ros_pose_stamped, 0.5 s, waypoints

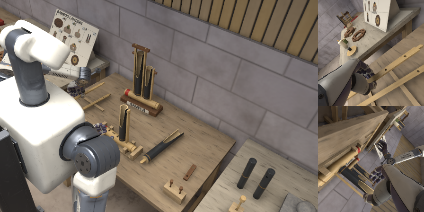R 369 49 174, 97 -23 1, 23 97 -11, 47, tips 15 16 124, 21 77 126, 4 78 125, -12 78 122, -27 80 109. L 534 437 95, 6 -6 -100, -8 -100 5, 12, tips 16 -33 124, 21 -60 126, 3 -60 125, -12 -68 122, -27 -70 109. Base. Camera -249 -607 1133, 64 41 -65, 61 -79 10
right_pose: {position: {x: 0.3692, y: 0.0487, z: 0.1743}, orientation: {x: 0.046, y: 0.702, z: -0.121, w: 0.700}}
right_gripper: {position: 0.0465}
right_thumb: {thumb_x: 0.0147, thumb_y: 0.0159, thumb_z: 0.1242}
right_index: {index_x: 0.0210, index_y: 0.0773, index_z: 0.1257}
right_middle: {middle_x: 0.0039, middle_y: 0.0775, middle_z: 0.1251}
right_ring: {ring_x: -0.0124, ring_y: 0.0776, ring_z: 0.1219}
right_little: {little_x: -0.0275, little_y: 0.0799, little_z: 0.1091}
left_pose: {position: {x: 0.5343, y: 0.4373, z: 0.0947}, orientation: {x: 0.998, y: -0.039, z: 0.030, w: 0.027}}
left_gripper: {position: 0.0116}
left_thumb: {thumb_x: 0.0155, thumb_y: -0.0332, thumb_z: 0.1240}
left_index: {index_x: 0.0208, index_y: -0.0600, index_z: 0.1260}
left_middle: {middle_x: 0.0033, middle_y: -0.0597, middle_z: 0.1248}
left_ring: {ring_x: -0.0124, ring_y: -0.0683, ring_z: 0.1219}
left_little: {little_x: -0.0273, little_y: -0.0703, little_z: 0.1094}
base: {forward: 0.0000, left: 0.0000, turn_left: 0.000}

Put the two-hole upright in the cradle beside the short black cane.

right_pose: {position: {x: 0.3687, y: 0.0488, z: 0.1745}, orientation: {x: 0.046, y: 0.702, z: -0.121, w: 0.701}}
right_gripper: {position: 0.0464}
right_thumb: {thumb_x: 0.0149, thumb_y: 0.0158, thumb_z: 0.1241}
right_index: {index_x: 0.0210, index_y: 0.0772, index_z: 0.1258}
right_middle: {middle_x: 0.0039, middle_y: 0.0774, middle_z: 0.1251}
right_ring: {ring_x: -0.0124, ring_y: 0.0774, ring_z: 0.1218}
right_little: {little_x: -0.0276, little_y: 0.0801, little_z: 0.1092}
left_pose: {position: {x: 0.5152, y: 0.3508, z: 0.1691}, orientation: {x: 0.937, y: -0.203, z: 0.207, w: 0.193}}
left_gripper: {position: 0.0000}
left_thumb: {thumb_x: 0.0157, thumb_y: -0.0434, thumb_z: 0.1211}
left_index: {index_x: 0.0206, index_y: -0.0546, index_z: 0.1243}
left_middle: {middle_x: 0.0036, middle_y: -0.0555, middle_z: 0.1229}
left_ring: {ring_x: -0.0124, ring_y: -0.0690, ring_z: 0.1218}
left_little: {little_x: -0.0273, little_y: -0.0705, little_z: 0.1094}
base: {forward: 0.0000, left: -0.0001, turn_left: 0.000}
